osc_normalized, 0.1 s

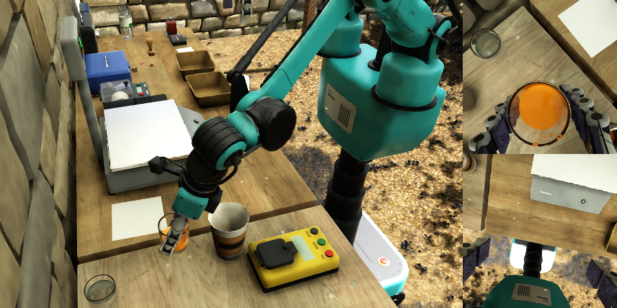R 476 48 437, 0 0 -100, 0 -100 0, 116. L 729 407 139, 33 -21 -92, -47 -88 3, 56. Camera 780 935 717, -25 -76 -59, -95 31 0

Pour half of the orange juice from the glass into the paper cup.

[0.000, 0.000, 0.000, 0.000, 0.000, 0.000, -1.00, 0.058, 0.036, -0.109, 0.010, 0.016, 0.099, 0.18]
